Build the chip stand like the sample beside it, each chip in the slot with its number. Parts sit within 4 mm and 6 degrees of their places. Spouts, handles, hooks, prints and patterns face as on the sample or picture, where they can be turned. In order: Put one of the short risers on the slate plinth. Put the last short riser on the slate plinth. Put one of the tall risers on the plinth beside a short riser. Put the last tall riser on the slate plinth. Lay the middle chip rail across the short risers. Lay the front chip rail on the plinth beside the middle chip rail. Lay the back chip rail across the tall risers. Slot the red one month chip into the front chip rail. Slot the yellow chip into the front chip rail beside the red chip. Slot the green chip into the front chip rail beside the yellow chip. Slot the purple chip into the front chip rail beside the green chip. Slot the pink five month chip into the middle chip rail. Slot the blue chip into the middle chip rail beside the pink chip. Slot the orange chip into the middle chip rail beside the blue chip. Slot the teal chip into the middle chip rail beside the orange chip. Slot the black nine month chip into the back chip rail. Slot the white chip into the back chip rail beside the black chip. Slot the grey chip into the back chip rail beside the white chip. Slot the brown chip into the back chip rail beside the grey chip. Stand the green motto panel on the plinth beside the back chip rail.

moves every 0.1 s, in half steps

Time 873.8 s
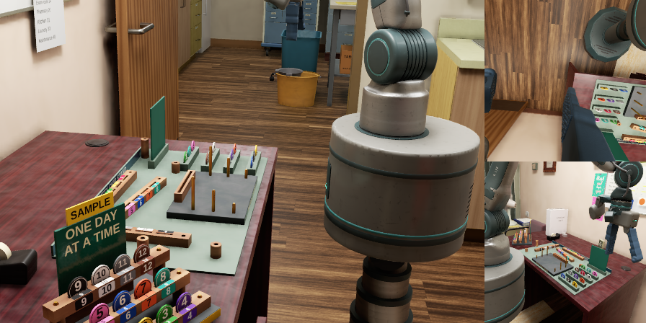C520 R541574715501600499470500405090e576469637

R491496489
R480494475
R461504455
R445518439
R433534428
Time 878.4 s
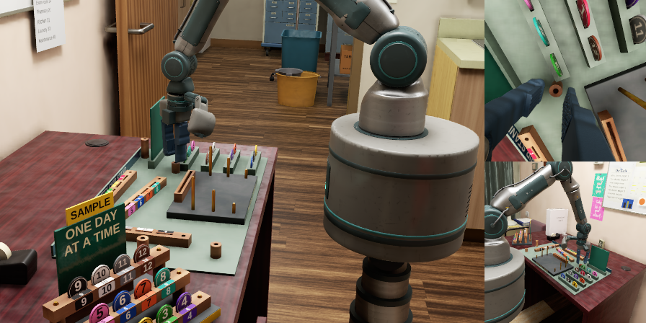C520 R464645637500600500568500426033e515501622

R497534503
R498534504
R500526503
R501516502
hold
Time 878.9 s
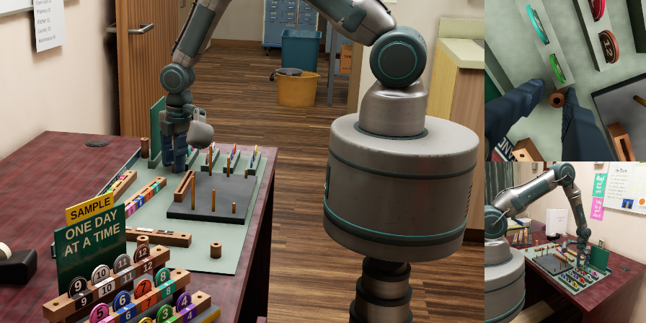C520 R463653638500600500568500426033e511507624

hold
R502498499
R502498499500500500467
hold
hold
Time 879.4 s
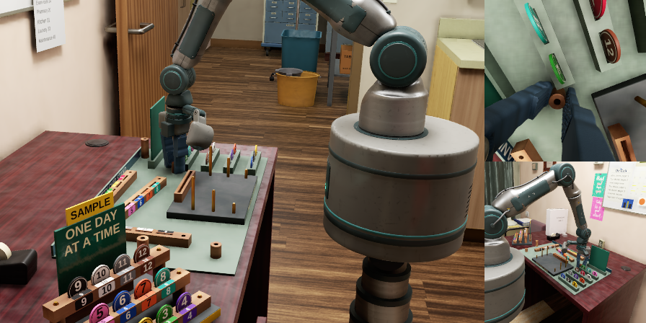C520 R463653638500600500568500426021e511507624

hold
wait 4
R503488500
R503476500
R503464500
R503456497
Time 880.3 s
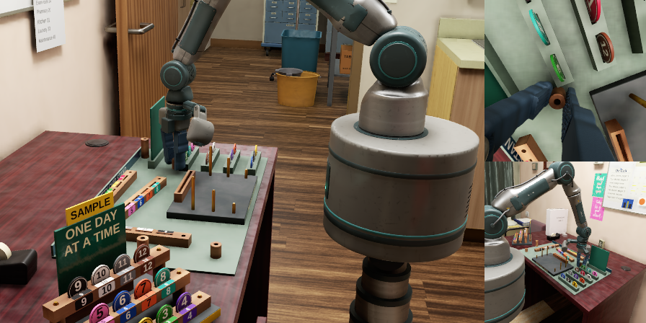C520 R463650638500600500568500426021e513504623

R512438496500502500500
R526422487500506500500
R549414478500508500500
R570420469499510498500
R586432461499512498500
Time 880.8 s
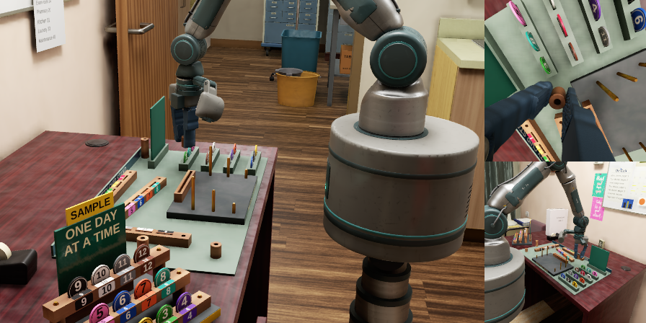C520 R472632634500600500564500423021e525489619

R594446457499512498500
R599466453499512498500
R596488456499512498500
R579520464499510498500
R557544475499508498500
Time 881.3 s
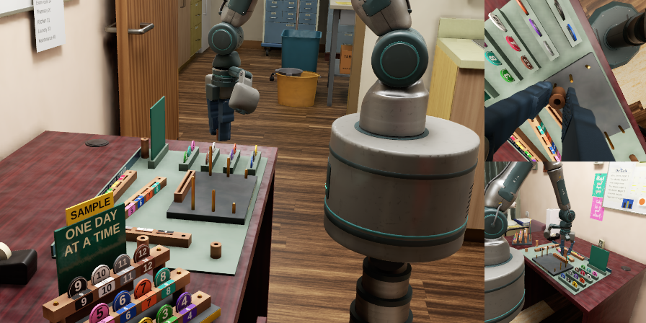C520 R494626624500600500556500417021e539477613

R530550486
R513538494
R506520498
hold
hold
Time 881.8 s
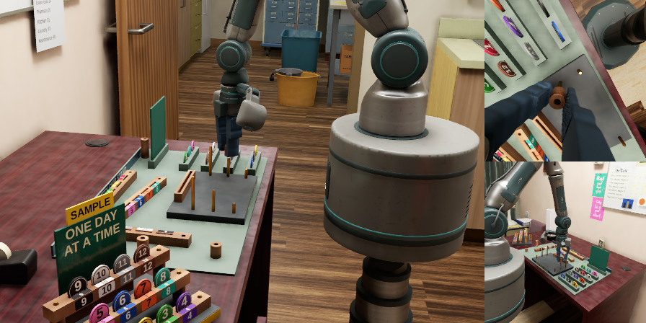C520 R498634622500600499554499416021e533481614

hold
hold
R500500500
R500504500
R500506500503500500500
R502506499
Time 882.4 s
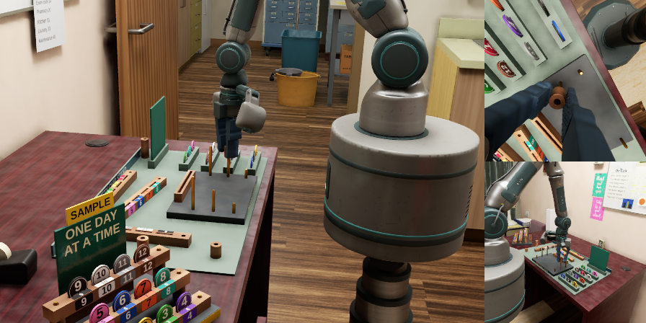C520 R498635622501600500554500416021e532482614

R502506499
R500506500
R500506500
R503508500
hold
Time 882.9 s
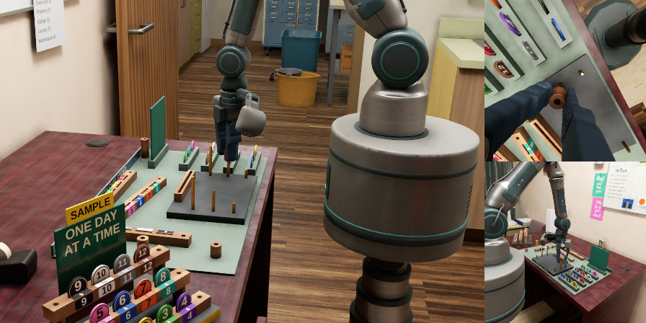C520 R498638622500600501554500416021e530483614

R503502500
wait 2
R502508499
R502520499
R500538500
R500548500
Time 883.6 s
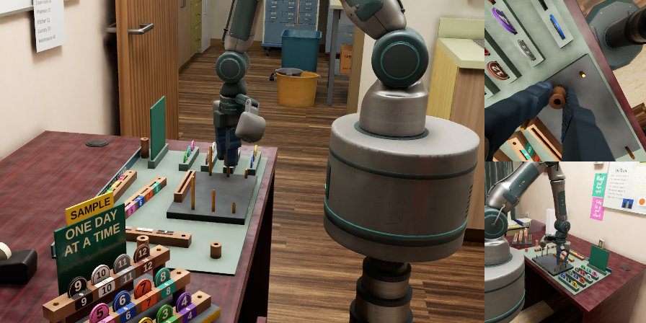C520 R498642622501600501554500416021e526486615

R503544500
R503530500
R503514500
hold
R502500499
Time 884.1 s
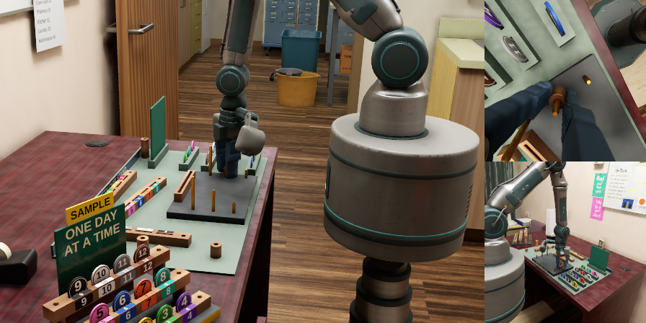C520 R498649622500600501554500416021e521492616

hold
hold
R502498499
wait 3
R501498502500500500510
R501498502500500500507
hold
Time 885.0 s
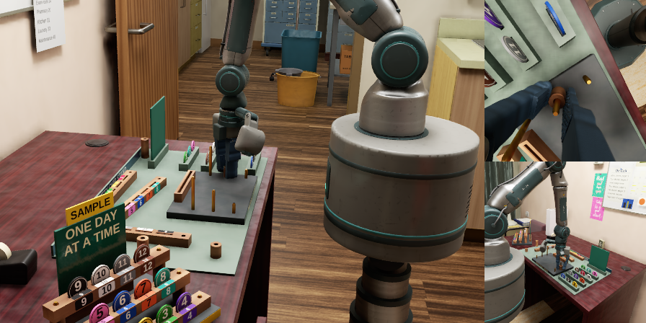C520 R498649622501600501554500416028e521492616

hold
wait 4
R503498497
R503496497
R503486497
R502470499
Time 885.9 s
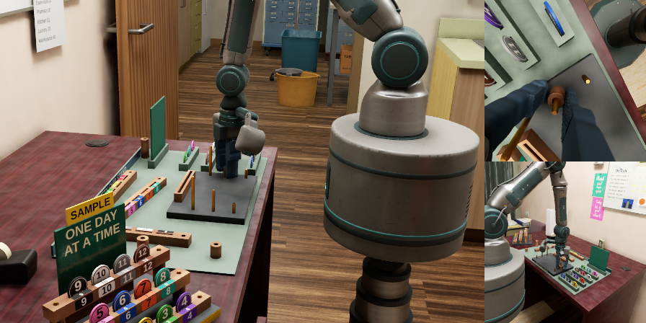C520 R498648622500600501554500416028e522491616

R502444499
R502422499
R503404497
R504396492
R501392479
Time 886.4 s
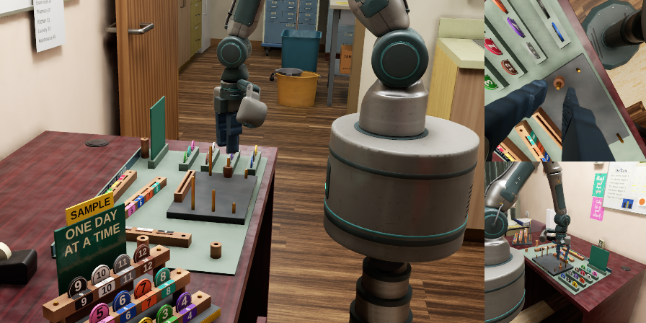C520 R498629621500600501554501416028e538478612

R499394464499500498504
R499408442
R500428420
R499458400
R496484390
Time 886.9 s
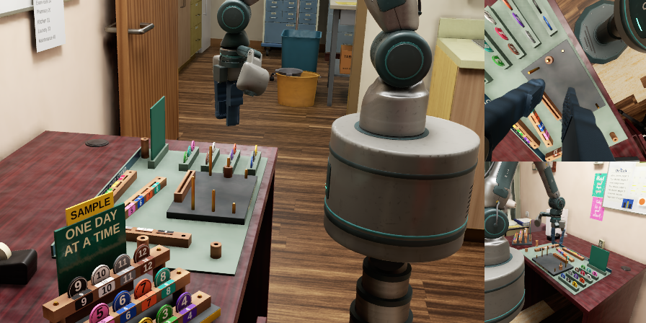C520 R498608605500600501554500416032e555468601

R496508387
R497522389
R498534390
R498542393
R498546393
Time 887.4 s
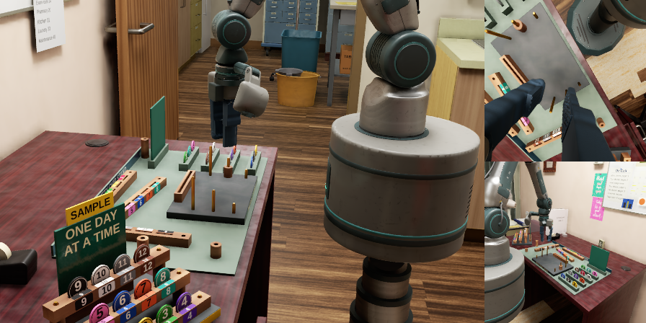C520 R497614578501600502554501416032e549471589

R498548396
R499552398
R498554399
R499556400
R499554400
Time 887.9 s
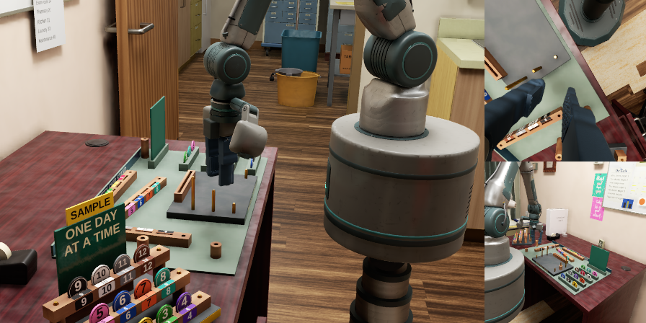C520 R496627552501600502554501416032e538480573

R500554399
R499554400
R498552406
R499544413
R499534436
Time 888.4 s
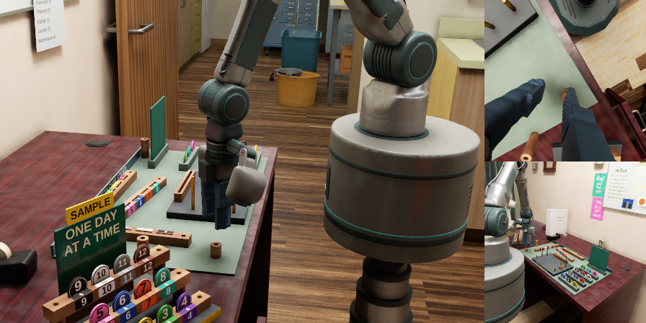C520 R495640528501600501554501416032e533493555

R501524460
R502512483
hold
hold
R504498502498500501500
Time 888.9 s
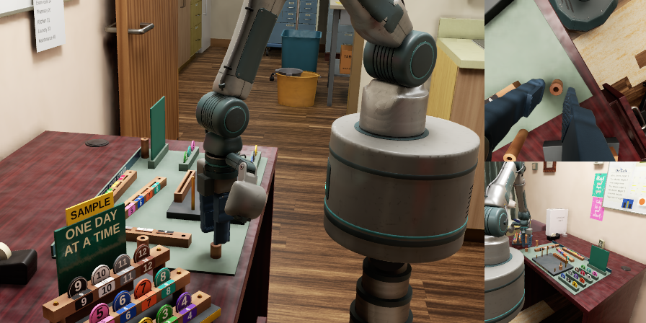C520 R495644523501600501554500416032e532496552

hold
hold
R501502502
R500510503
R498518504
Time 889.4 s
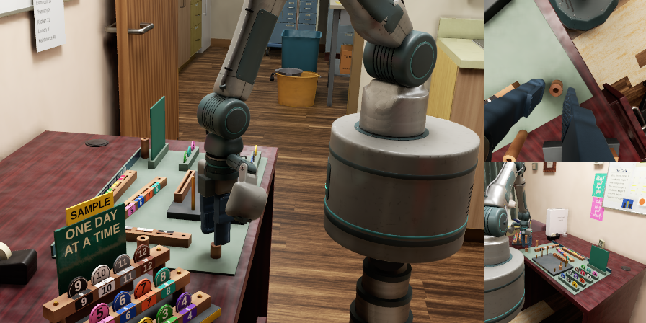C520 R495645523500600500554500416032e531497551

R498526504
R501530504498500501500
R501532504
R501524504
R500514503
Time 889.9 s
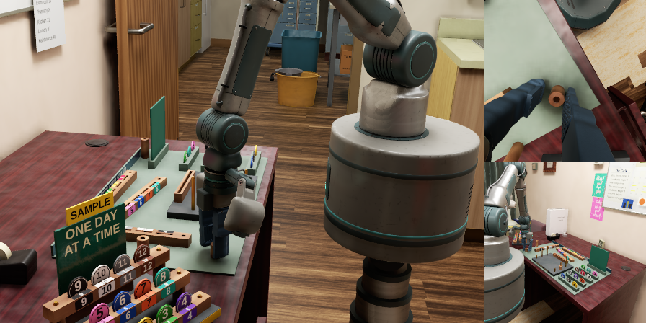C520 R494652524500600500554500416032e528502549

hold
hold
R501498502500500500468
hold
hold
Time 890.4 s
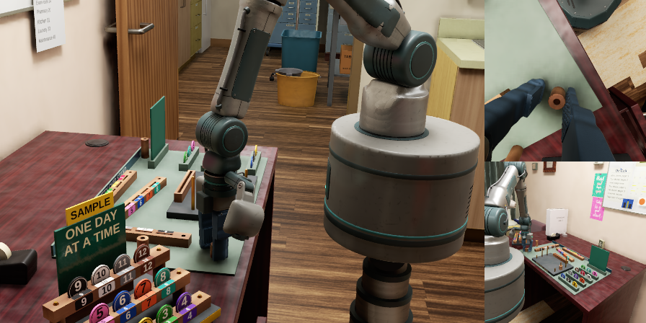C520 R494653524500600500554500416032e527503549

hold
hold
hold
hold
hold
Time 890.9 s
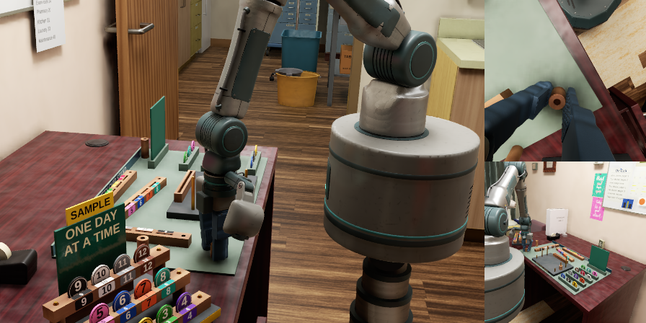C520 R494653524500600500554500416021e527503549

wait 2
R502486506
R503474516
R498462542
R497458569
R495452592
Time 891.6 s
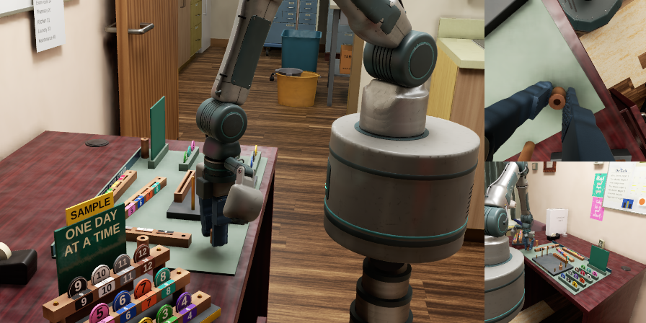C520 R493647531500600499554499416021e528497556

R495448602
R495446607
R495450607
R493458606
R494466598
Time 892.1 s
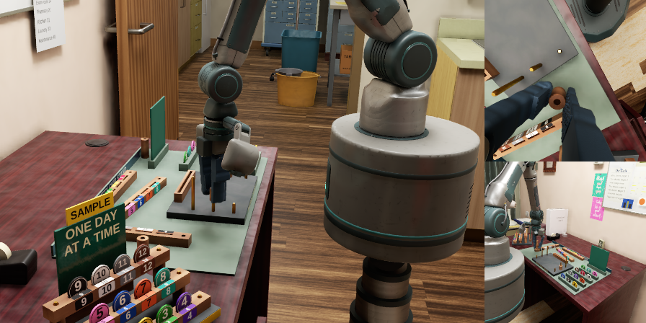C520 R492635557500600499554499416021e531485574

R495482573
R498498545
R501504520
R501502507
hold
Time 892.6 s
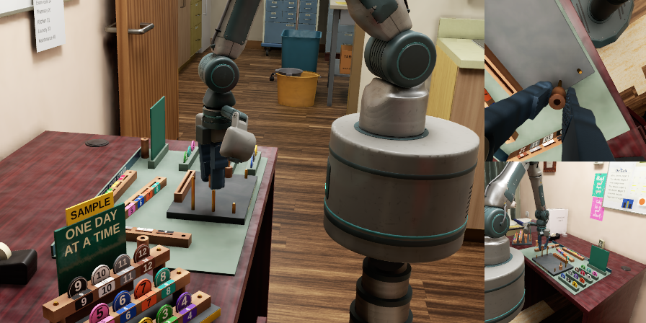C520 R491634568500600500554499416021e531484581

hold
hold
R503500500
R503502500
R501506502
R501506502
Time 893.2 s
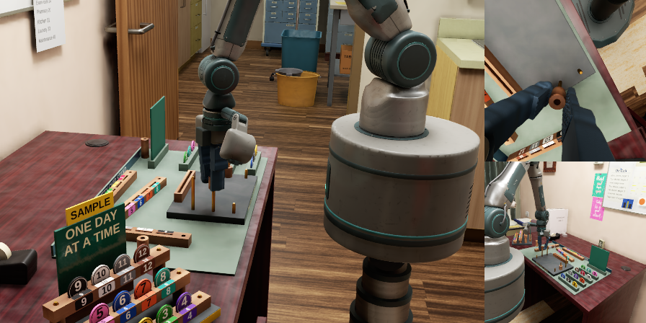C520 R491635568500600500554500416021e530484580

R501508502
R503508500
R503508500
R503506500
R503504503
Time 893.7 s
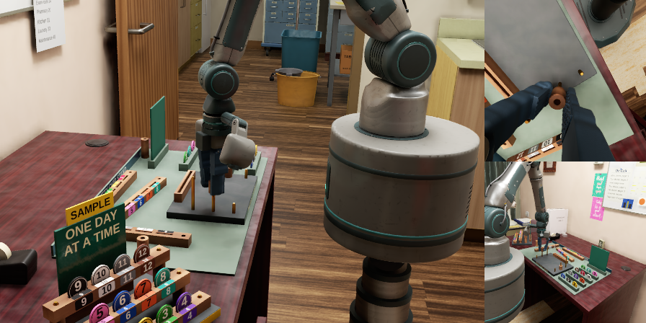C520 R491638568500600500554500416021e528486580

hold
hold
hold
R503508500
R503520500
R500538500
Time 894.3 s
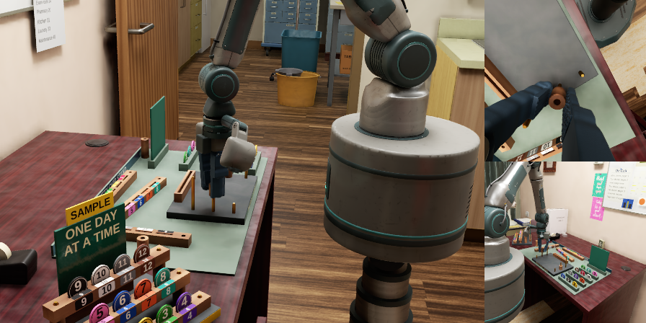C520 R491640568500600500554500416021e527487579

R500548500501500502500
R501544502
R503530500
R504512502500500500500
hold
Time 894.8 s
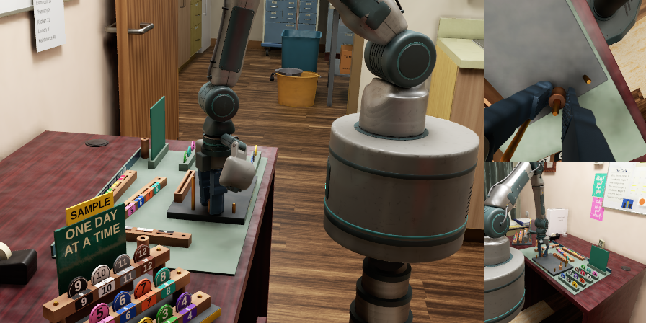C520 R491649568500600500554500416021e520494577

hold
R501498502
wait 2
R503498500500500500510
R503498500500500500507
hold
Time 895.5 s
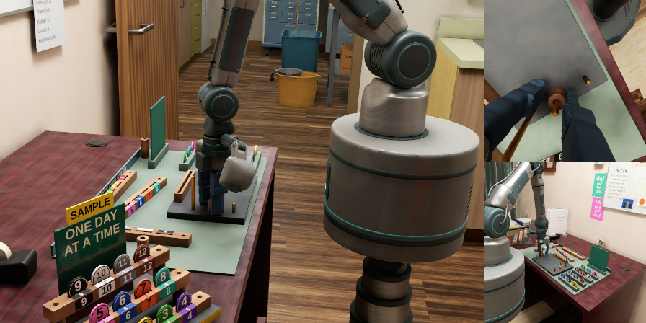C520 R491649568500600501554500416028e520494577

R501498502
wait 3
R503498500
R503494497
R504482499
R503464500
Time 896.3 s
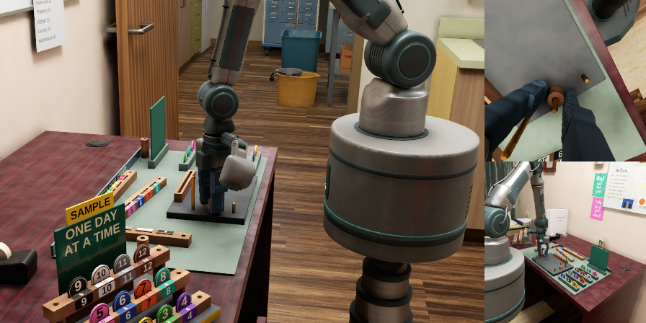C520 R491647568500600501554500416028e521493577

R503440500
R500416500
R500396497
R497388493500500500504
R488392476
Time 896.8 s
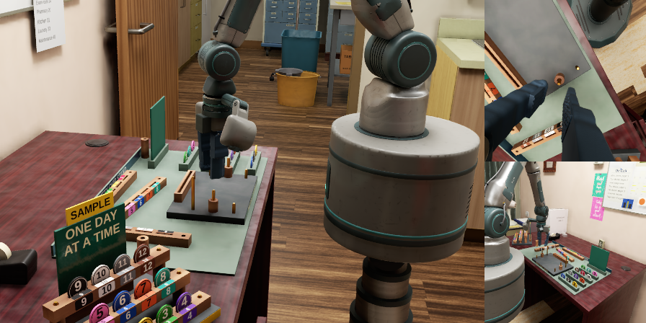C520 R490625567500600500554500416031e536480581

R476404458
R462434431
R451466414
R446504405
R445526403
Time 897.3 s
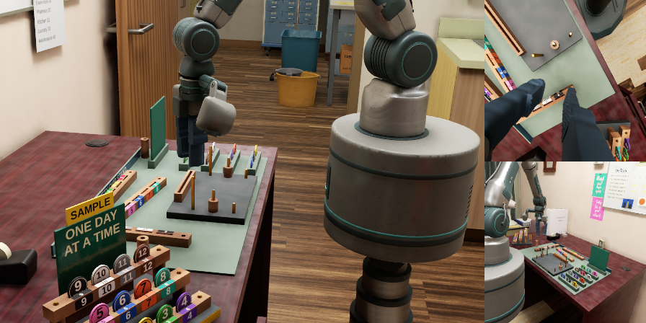C520 R479615547500600501554501416032e539479575

R447544406
R450550410
R451556411497500503500
R452558413
R453558417
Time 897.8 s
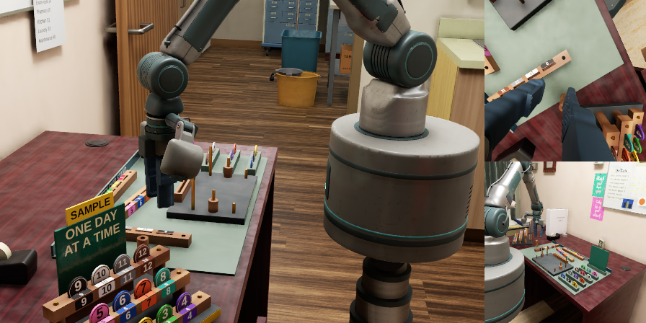C520 R466629524500600501554501416032e526496561

R457552424
R469540446
R481526467
R493512485
hold
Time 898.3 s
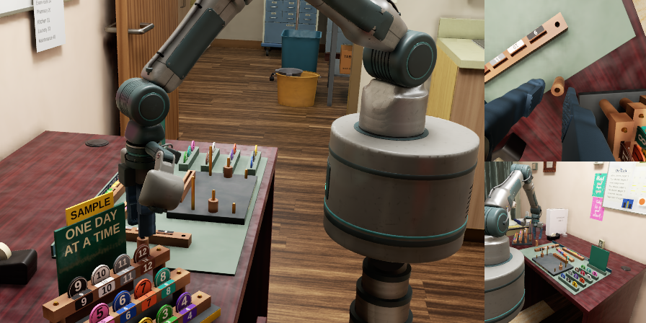C520 R459637514500600501554501416032e520508553

hold
hold
R501504502
R501510502
R501522502
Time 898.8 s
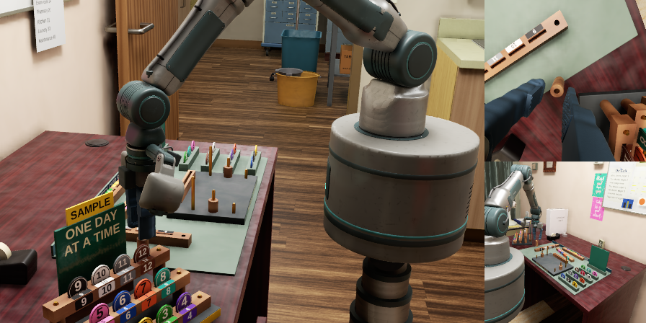C520 R459638514500600500554500416032e520509552

R501530502
R500536503
R500532503
R501524504
R501514504
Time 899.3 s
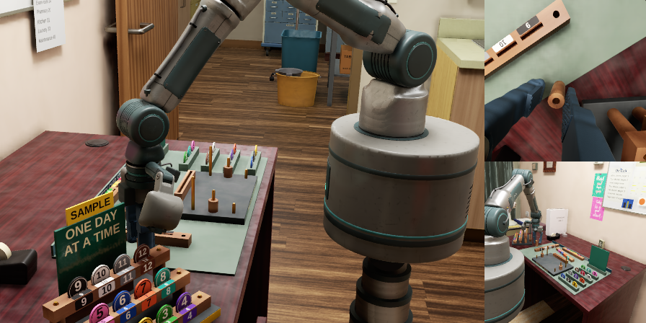C520 R459647514500600500554500416032e517514551

R503506503
hold
hold
R501496502499500498468
hold
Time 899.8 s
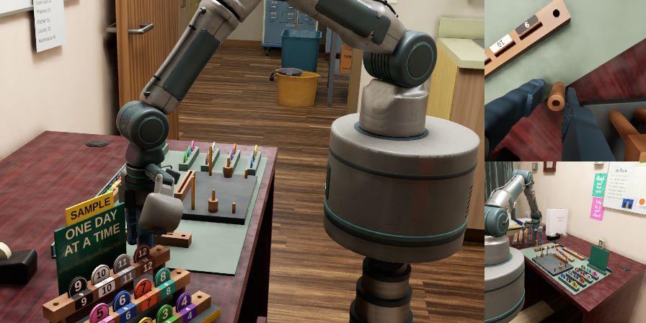C520 R459647514500600500554500416024e516515551

hold
hold
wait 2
R504488505
R507478512
R515468534
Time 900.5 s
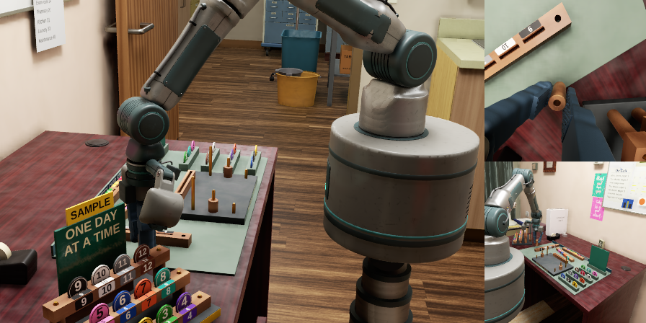C520 R459645516500600500554499416021e517514552

R523462556
R529454577
R532450587
R533448592
R535450590
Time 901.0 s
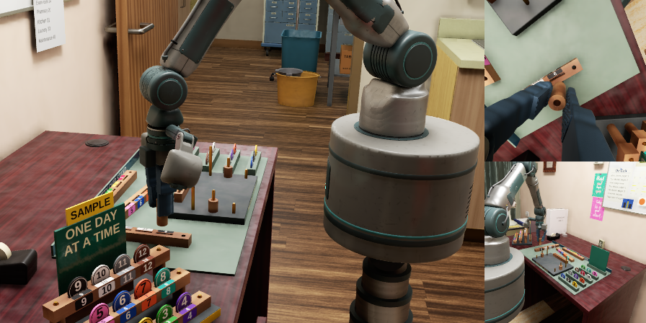C520 R467634536500600499554499416021e522498563

R535450590
R536450592
R535452593
R535456593
R534464589
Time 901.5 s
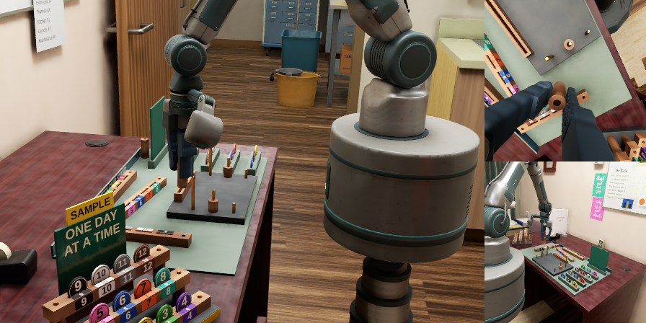C520 R475623559500600499554499416021e531484578

R532472580
R524488558
R515500537503500500500
R508504516
hold
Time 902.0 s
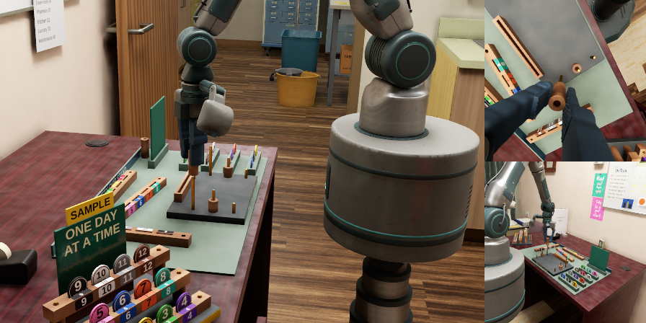C520 R479621570500600500554500416021e535480584

hold
R501496502
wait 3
R500500500
R500504500
R501508502500502500500
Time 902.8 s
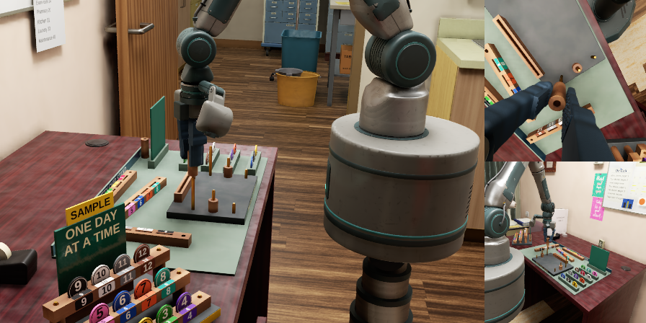C520 R479622570500600500554500416021e534480584

R501508502
R501506502
R503506500
R504506502
R503506500
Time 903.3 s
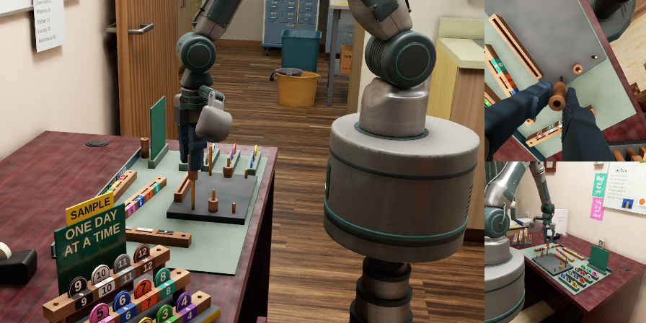C520 R479624570500600500553500415021e533482584

R501502502
hold
hold
hold
R503508500
R503522500
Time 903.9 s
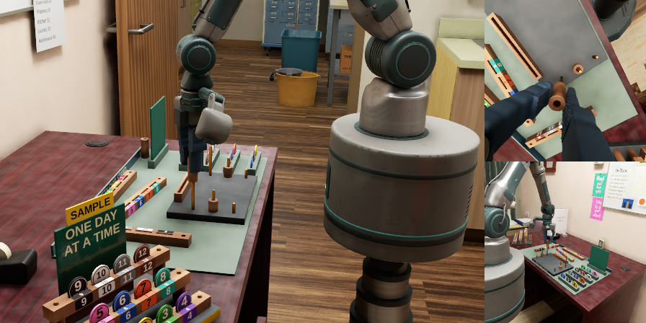C520 R479626570500600500553500415021e532482584

R501542502
R501552502
R501558502
R501556502
R501548502
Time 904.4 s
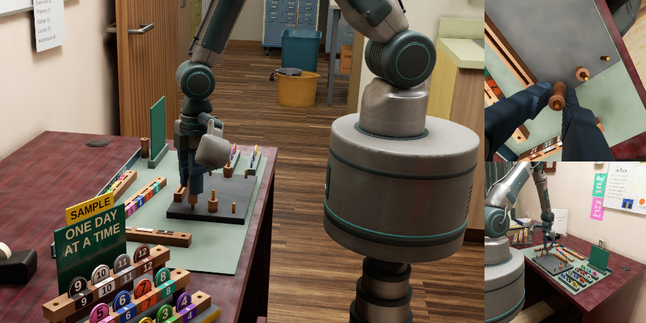C520 R479640570500600500553500415021e523490581

R503532500
R503514500
hold
hold
R503500500500500500510
R503500500500500500507
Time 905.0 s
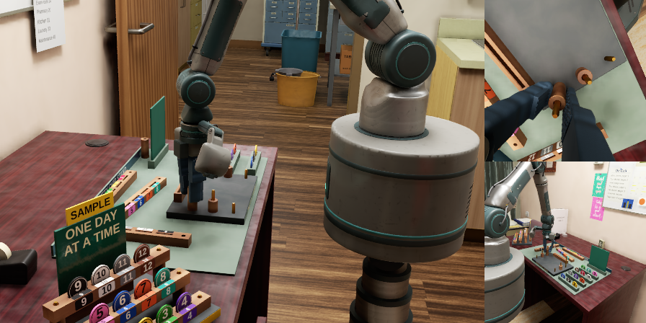C520 R479643570500600500553500415021e520493581

hold
R501498502
hold
hold
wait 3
R503496500
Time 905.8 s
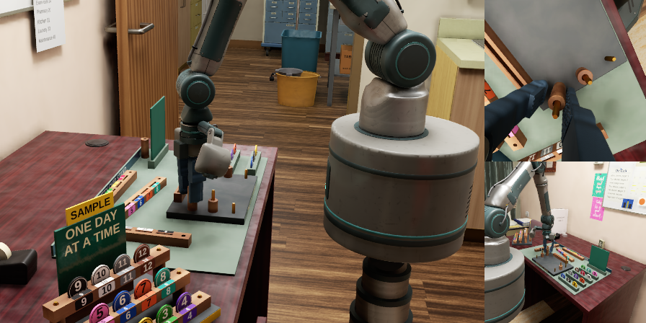C520 R479643570500600500553500415028e520493581

R504494499
R504484499
R503468500
R503442500
R503420500
